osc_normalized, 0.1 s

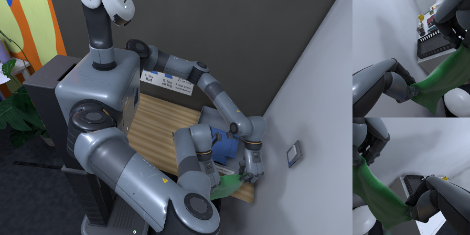R 443 -145 284, 0 0 -100, 48 -88 0, 2, tips 11 32 123, 23 47 124, 6 53 126, -13 48 121. L 596 -82 289, 3 2 -100, -25 97 1, 1, tips 19 -34 124, 24 -53 126, 6 -52 125, -13 -48 121. Base. Camera 265 -502 954, 3 73 -69, 99 9 14

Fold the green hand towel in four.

[0.002, 0.001, -0.001, 0.000, 0.000, 0.000, 1.00, 0.000, 0.000, 0.000, 0.000, 0.000, 0.000, 0.000, 0.000, 0.000, 0.000, 0.000, 0.000, 0.002, 0.001, -0.001, 0.000, 0.000, 0.000, 1.00, 0.000, 0.000, 0.000, 0.000, 0.000, 0.000, 0.000, 0.000, 0.000, 0.000, 0.000, 0.000, 0.097, 0.002, 0.079]
